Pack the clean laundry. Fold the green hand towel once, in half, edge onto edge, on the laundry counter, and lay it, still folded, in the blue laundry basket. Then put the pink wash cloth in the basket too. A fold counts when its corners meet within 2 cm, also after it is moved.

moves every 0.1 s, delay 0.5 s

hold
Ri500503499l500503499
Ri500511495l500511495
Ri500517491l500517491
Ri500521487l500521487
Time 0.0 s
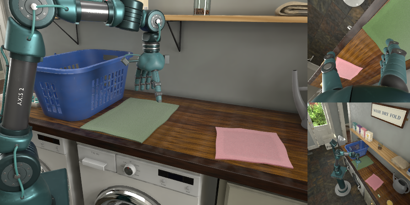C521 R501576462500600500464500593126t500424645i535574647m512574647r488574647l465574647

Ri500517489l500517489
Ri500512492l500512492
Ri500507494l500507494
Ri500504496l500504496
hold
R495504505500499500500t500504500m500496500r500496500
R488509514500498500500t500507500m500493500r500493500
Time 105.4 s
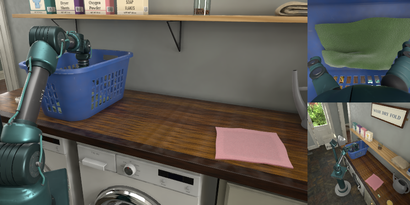C521 R410608569502600499459500409126t500396624i535602629m512601629r488602629l465601630

hold
hold
R495508504499505500500
R491517509499511501500
R487526513499516502500
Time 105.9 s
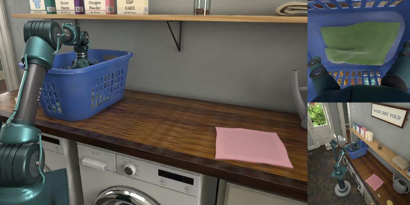C521 R410600566503600499458500409126t500396624i535602629m512601629r488602629l465601630

R487529515499518503500
R486529515499518504500
R488527514499516503500
R492524509500511502500
R496522505500506501500
R499520503500503501500
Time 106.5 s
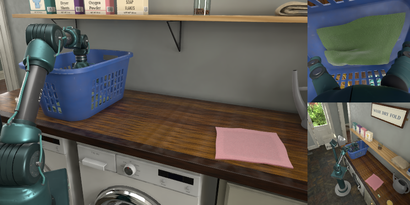C521 R407606569501600497446498416126t500396624i535602629m512601629r488602629l465601630

R498521503500503501500
R499519503500503501500
R500516501500503500500
R503510499500501500500
R506503497
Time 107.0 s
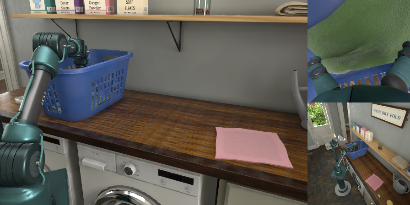C521 R402620575497600496428495431126t500396624i535602629m512601629r488602629l465601630

R510500495500499500500t500501500
R511501494500498500500
R511501493
R511501493499498501500
R512500493499498501500t500500501
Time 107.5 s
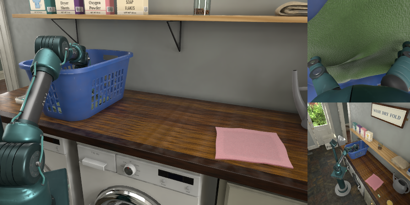C521 R402629575496600496425494434126t500396624i535602629m512601629r488602629l465601630

R511500493500498500500
R508496495500499500500
R505491498
R502485499
R500478499500500500500t500501500
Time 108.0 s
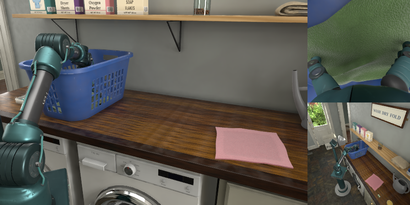C521 R407629573496600496427494432126t500397624i535602629m512601629r488602629l465601630

R500472498501498499500
R499467496501496498500
R498462493502493498500
R498459491502492498500
R498464491502492498500t500499500
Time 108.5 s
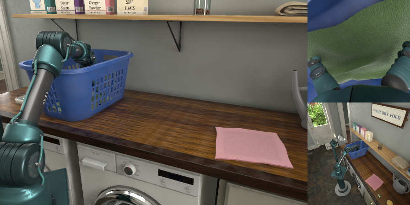C521 R411625570496600496428494430126t500397624i535602629m512601629r488602629l465601630

R498474494501494498500
R499486497501497499500
hold
hold
R500501500
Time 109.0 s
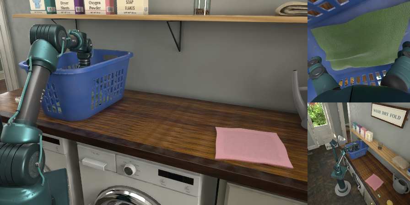C521 R410608568498600499435498424126t500398624i535602629m512601629r488602629l465601630

R500498499t500503502i500498501m500498501r500498501l500498501
R499487498503500500500t500506505i500494504m500494504r500494504l500494504
R497472496506500500500t500509508i500491506m500491506r500491506l500491506
R495454493510500499500t500511510i500489507m500489507r500489507l500489507
R495442490513500499500t500511510i500488508m500488508r500488508l500488508
R497434487514501499500t500512510i500490507m500490507r500490507l500490507
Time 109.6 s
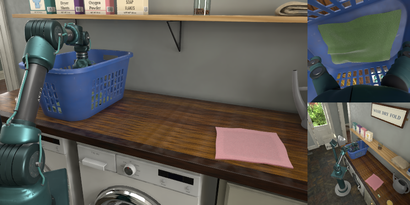C521 R410600566500600500439500421126t500397624i535602629m512601629r488602629l465601630

R501435485513501500500t500513509i500490506m500490506r500490506l500491506
R508436482513502501500t500515509i500490506m500490506r500490506l500490506
R516438478512504502500t500515507i500489506m500489505r500489506l500489505
R527448473510506503500t500514505i500489505m500488504r500489505l500488504
R538460467507508503500t500512503i500489503m500489502r500489503l500488502
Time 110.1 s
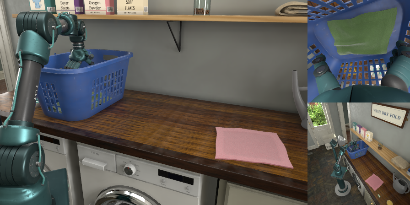C521 R408579563501599516439514422126t500406633i535588638m512588638r488588638l465587639

R547478463503510500500t500506501i500490501m500491501r500490501l500490501
R553491461499512496500t500501500i500490500m500491500r500490500l500491500
R555499460497512496500t500497500i500490500m500490500r500490500l500491500
R556502460497512497500t500501500i500489500m500489500r500489500l500490500
R557504460497512498500t500505500i500489500m500489500r500489500l500489500
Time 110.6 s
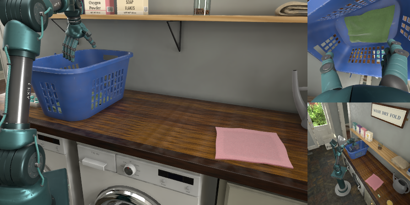C521 R414551553501594535434527430126t500423643i535575646m512574646r488575646l465574646

R556506461497512499500t500510500i500489500m500489500r500489500l500489500
R556510461496512500500t500511500i500489500m500489500r500489500l500488500
R556515463495511500500t500512500i500489500m500488500r500489500l500488500
R554521465494511501500t500513500i500489500m500490500r500489500l500490500
R553524466494511502500t500513500i500495500m500495500r500495500l500495500
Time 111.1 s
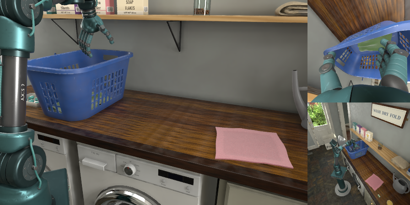C521 R441545533510593535422529444114t500427644i535559647m512558647r488559647l465558647

R554527465494511503500t500513499i500495500m500496500r500495500l500497500
R554527465494511503500t500513499m500498500
R553527466495511503500t500513500i500498500r500498500
R552527467495511503500t500503500i500498500m500498500r500498500l500498500
R552527466495511503500t500510499i500495499m500495499r500495499l500495499
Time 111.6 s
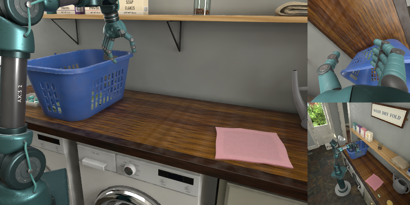C521 R473552511516596524411525461081t500441645i535541647m512541647r488541647l465540647

R553528466496511503500t500501500i500500499m500499500r500499500l500499500
R553527466497511502500t500504500i500501500m500501500r500501500
R553527466497511502500t500502500
R552527466497511502500
R552527466498510502500t500502500l500501500
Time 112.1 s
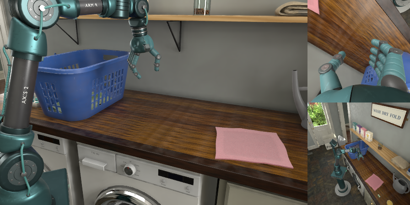C521 R498565495513598514405517475065t500455645i535538647m512538647r488538647l465539647

R553526465499510502500
R552527466499511501500
R553529466499511500500
R551530468500510500500
R551535471500509500500
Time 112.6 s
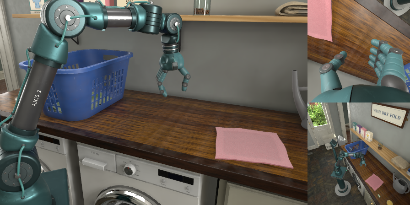C521 R528581475509599505401510496061t500458644i535538647m512538646r488538647l465537647

R550539475499508500500
R547542480499507501500
R542541484500505500500
R531533489500503500500
R520522494500502499500
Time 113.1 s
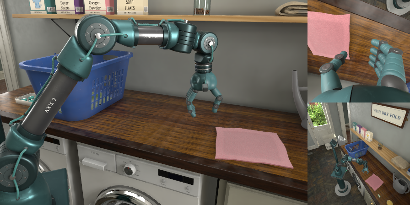C521 R555596457508600503401507514060t500459644i535538647m512538646r488538647l465538647

R510511497
hold
hold
hold
hold
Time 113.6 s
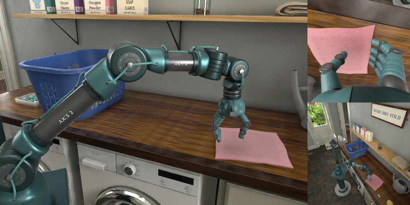C521 R575614448506600502403506523060t500459644i535538647m512538646r488538647l465538647

R503511501499500503500
R505522502498500506500
R505526502498500507500
R503519501499500505500
R501511500
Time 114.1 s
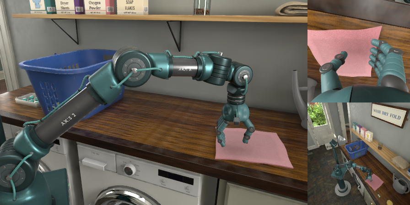C521 R578617448507600502403507524060t500459644i535538647m512538646r488538647l465538647

hold
R500500500
hold
hold
R500502500
